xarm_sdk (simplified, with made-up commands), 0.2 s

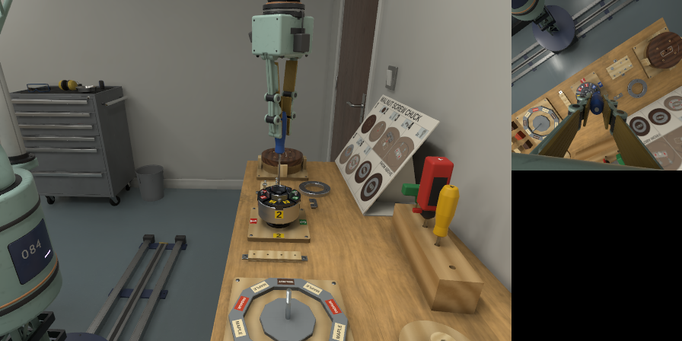R 755 110 242, 0 0 -100, 65 76 0, 25. Camera 730 -645 432, -4 93 -38, 100 5 0
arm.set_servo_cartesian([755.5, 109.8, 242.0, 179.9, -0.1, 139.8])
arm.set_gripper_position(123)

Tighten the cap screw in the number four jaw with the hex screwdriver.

arm.set_servo_cartesian([755.5, 109.8, 238.9, 179.9, -0.1, 155.1])
arm.set_gripper_position(0)
